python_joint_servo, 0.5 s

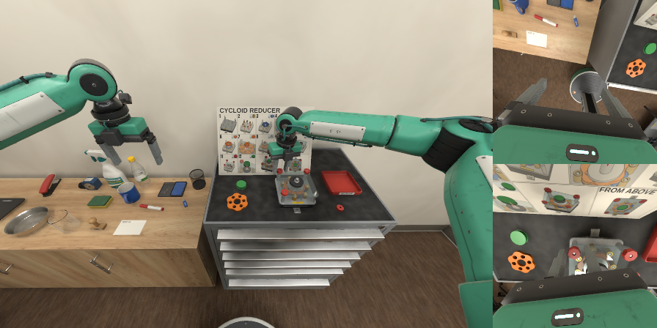R joints 99 33 -102 93 -82 82 -134, 626 -141 93, 0 1 -100, 22 -98 -1, 36. L joints 102 59 -80 112 104 -106 55, 510 306 237, 0 0 -100, 0 -100 0, 110. Torso joints 691. Base. Camera 141 0 531, 76 -1 -65, -1 -100 0
right.servo_j([1.736, 0.569, -1.773, 1.618, -1.432, 1.439, -2.333])
right.gripper.move(0.036)
left.servo_j([1.783, 1.035, -1.404, 1.951, 1.807, -1.850, 0.959])
left.gripper.move(0.110)
torso.move(0.691)
base.move(0.000, 0.000, 0.000)

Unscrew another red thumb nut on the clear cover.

right.servo_j([1.767, 0.561, -1.819, 1.616, -1.403, 1.412, -1.151])
left.servo_j([1.784, 1.035, -1.404, 1.950, 1.808, -1.851, 0.959])
